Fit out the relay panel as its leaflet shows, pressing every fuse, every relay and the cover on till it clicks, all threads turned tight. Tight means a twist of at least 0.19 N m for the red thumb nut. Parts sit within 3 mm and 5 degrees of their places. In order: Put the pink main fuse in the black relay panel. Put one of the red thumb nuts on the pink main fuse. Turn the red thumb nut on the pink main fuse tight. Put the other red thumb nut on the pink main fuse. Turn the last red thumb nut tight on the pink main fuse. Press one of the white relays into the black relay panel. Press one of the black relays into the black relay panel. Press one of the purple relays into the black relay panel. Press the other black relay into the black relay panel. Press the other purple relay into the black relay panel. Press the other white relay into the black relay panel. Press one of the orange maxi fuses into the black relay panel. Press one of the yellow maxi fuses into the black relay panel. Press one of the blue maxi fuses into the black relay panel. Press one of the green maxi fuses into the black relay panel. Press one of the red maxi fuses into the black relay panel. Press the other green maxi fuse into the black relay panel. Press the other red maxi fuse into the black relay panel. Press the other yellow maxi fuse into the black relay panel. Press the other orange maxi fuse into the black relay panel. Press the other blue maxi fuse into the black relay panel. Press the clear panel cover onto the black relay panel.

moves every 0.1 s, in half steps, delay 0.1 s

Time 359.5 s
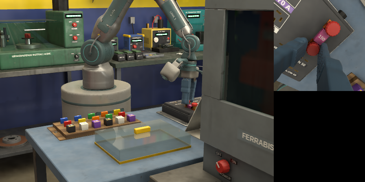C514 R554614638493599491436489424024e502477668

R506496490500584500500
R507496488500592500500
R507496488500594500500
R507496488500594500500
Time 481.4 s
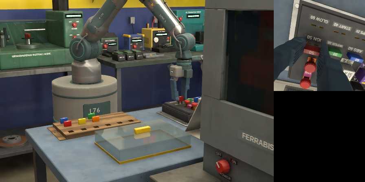C514 R552614651500600500587500549028e491486687

R497510501
R497510501
R497512501
R499514502
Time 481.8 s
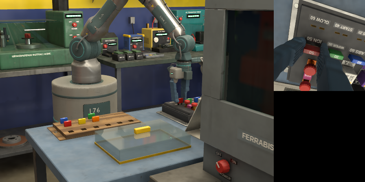C514 R552616651500600500587500549028e492487687

R499514502
R499518502
R499522502
R499520502
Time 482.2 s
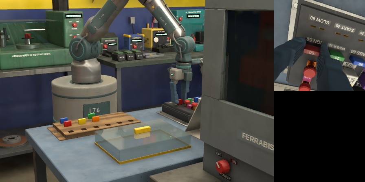C514 R552617651499600499587501549028e493488686

R499518502
hold
hold
R497508501
R497500501500500500510
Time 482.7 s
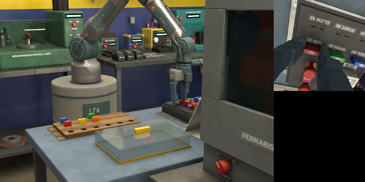C514 R552617651499600500587501549028e493488686

R497498501500500500508
hold
hold
R496496502
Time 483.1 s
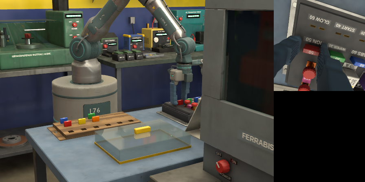C514 R552618651499600500587501549036e493488686

R498490503
R498480503
R499454502
R494434499
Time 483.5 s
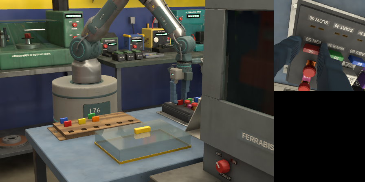C514 R552614651499600500587501549036e491486687

R461434492
R423450482
R389472473
R373488469
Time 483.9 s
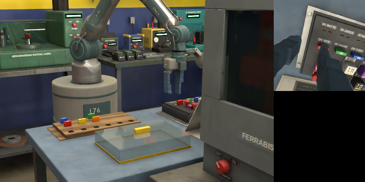C514 R539604648500600500587500549036e480478690

R365500467
R365502467
R365502467
R365500467
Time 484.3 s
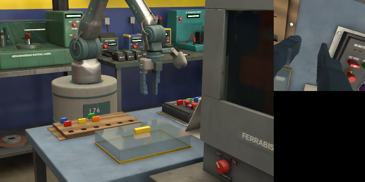C514 R513604641500600500587500549036e466473689

R365500467
R365500467
R365502467
R366502465
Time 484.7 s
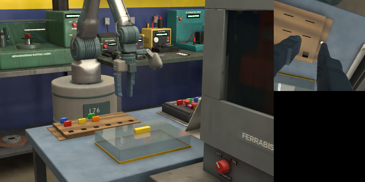C514 R486605634501600500587500549036e454469688

R367510466
R374520467501500503500
R401540476
R433556485499502502500
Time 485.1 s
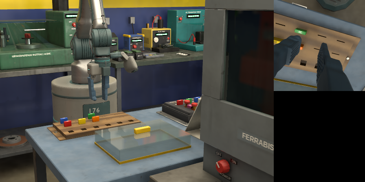C514 R462609628501600501587499549036e445470683

R467554493
R488538498499500502500
R497516501
R499504502
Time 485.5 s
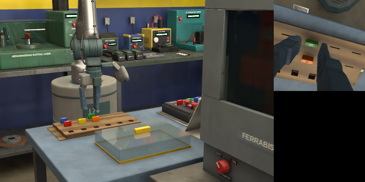C514 R457618626500600501587499549036e445473676

hold
hold
R500504500
R501512498
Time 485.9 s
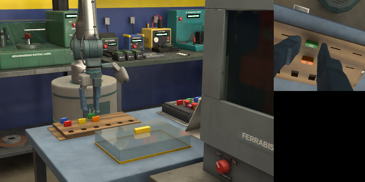C514 R457618626500600500587500549036e445473676

R500526500
R500534500
R499532502
R497522501497500501464
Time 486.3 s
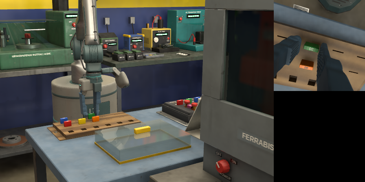C514 R457624626500600501587500549036e446477670

R498510503
R499502502500500500500
R501498503
R499494502
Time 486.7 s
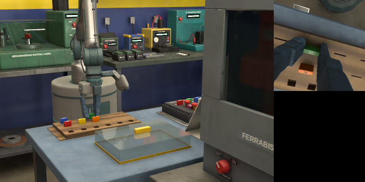C514 R457626626500600500587500549028e447478669

R501472503
R502444501
R510420506
R524412514
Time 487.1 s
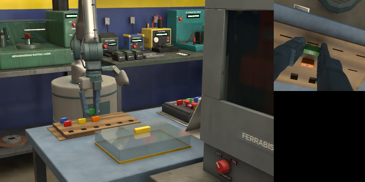C514 R458616626500600500587500548028e445473677

R559418526
R590432540
R612456550
R622478553
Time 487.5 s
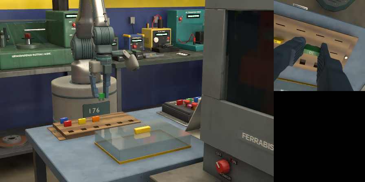C514 R473603633499600499588501548028e448468691

R625492555
R625498555
R625500555
R624500557
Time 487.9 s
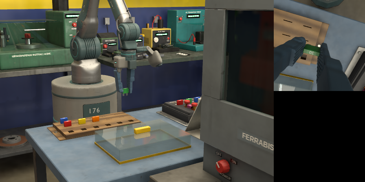C514 R498602643499600500588501548028e458469694

R625500555
R625500555
R625500555
R625500555
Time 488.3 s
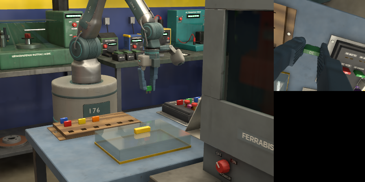C514 R523602654499600500588501548028e469472695

R623500554
R623502554
R622500556
R623500554
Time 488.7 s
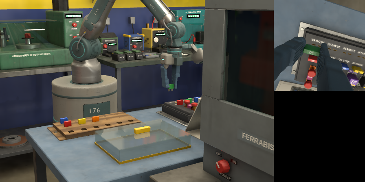C514 R548602665499600500588501548028e483478697

R623500554
R623504554
R621508555
R615516552
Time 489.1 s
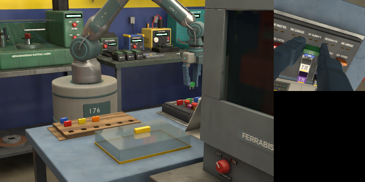C514 R574602675499600500588501548028e498487700

R594532542
R570544531
R538542517499500497500
R516530509
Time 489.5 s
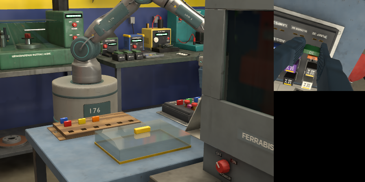C514 R589610682499600500587501548028e510498702

R501516503
hold
hold
hold
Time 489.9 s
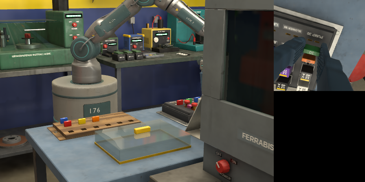C514 R590612682500600500587500548028e510499702

R496498502
R494500506
R492502509
R493504508
R495506504
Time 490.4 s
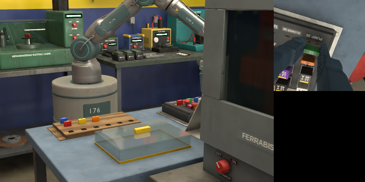C514 R589613683500600500587500548028e510498703

R495508501
R495510501
R497510501
R497510501
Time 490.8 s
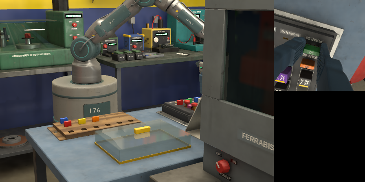C514 R589615683500600500587500549028e511499702

R499512502
R499516502
R499516502
R499518502
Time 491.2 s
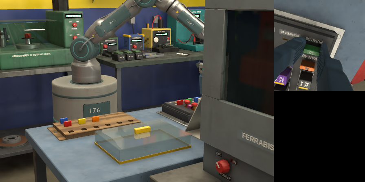C514 R588616683499600499587501548028e512500702

R499522502
R499524502
hold
hold
R499508502
